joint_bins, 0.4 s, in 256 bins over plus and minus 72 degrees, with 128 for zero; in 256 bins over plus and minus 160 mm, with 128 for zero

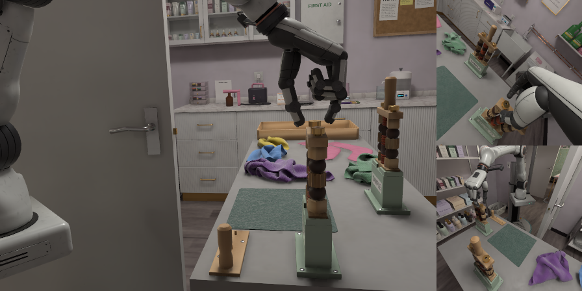R joints 47 18 83 -5 48 -25, 564 -479 1086, 2 -2 -100, 78 -62 3, 22, tips 21 36 176, 21 97 178, 9 62 105, -14 58 93, -31 56 84. Torso joints 465. Base. Camera -71 -904 1187, 65 74 -20, 74 -67 -5

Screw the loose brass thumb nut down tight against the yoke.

132 133 115 137 146 96 44 128 128 128 128 128 128 128 128 128 128 127 128 129 127 129 128 128 128 128
